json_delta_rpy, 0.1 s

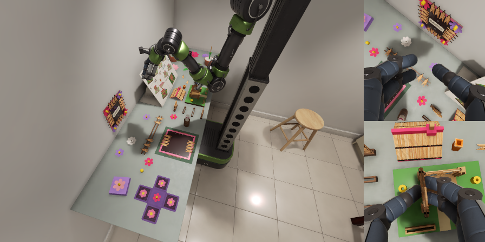R 260 60 127, 51 -9 -86, -2 -100 9, 0, tips 0 -10 144, 12 6 146, -12 6 146. L 482 399 420, 43 30 -85, 57 -82 0, 20, tips 0 19 145, 12 -18 147, -12 -18 147. Base. Camera 143 1017 935, 13 -60 -79, -96 -27 5

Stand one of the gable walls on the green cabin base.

{"right": {"position": {"x": 0.0, "y": -0.2, "z": -3.8}}}
